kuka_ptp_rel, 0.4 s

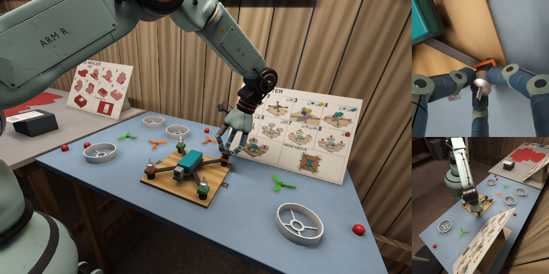R joints 34 42 75 15 70 11, 450 -277 80, -11 26 -96, 59 -76 -27, 16, tips 0 -14 145, 14 9 146, -15 8 146. Torso joints 218. Base. Camera -109 -419 406, 83 33 -45, 40 -92 7

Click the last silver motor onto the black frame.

PTP_REL {A1 -0.66, A2 -0.69, A3 1.40, A4 -1.16, A5 -2.19, A6 1.18}
GRIP(1.4)
